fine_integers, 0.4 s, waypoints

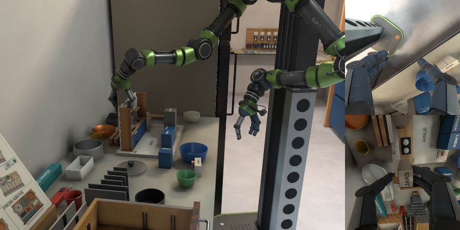R 698 33 226, -1 -2 -100, -97 25 1, 36, tips 0 -26 145, 12 26 146, -12 26 147. L 173 222 149, 0 0 -100, 87 49 0, 65, tips 0 42 145, 12 -40 146, -12 -41 147. Base. Camera 597 1382 640, -9 -94 -32, -100 10 0
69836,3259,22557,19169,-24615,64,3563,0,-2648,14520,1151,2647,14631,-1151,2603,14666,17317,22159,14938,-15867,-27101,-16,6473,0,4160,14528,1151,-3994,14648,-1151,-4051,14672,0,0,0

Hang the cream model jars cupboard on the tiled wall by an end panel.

69824,3227,22467,19156,-24606,62,4404,0,-3057,14465,1151,3092,14645,-1152,3056,14677,17325,22159,14943,-15865,-27101,-13,6486,0,4186,14529,1152,-4005,14652,-1152,-4026,14619,-4,-11,-4
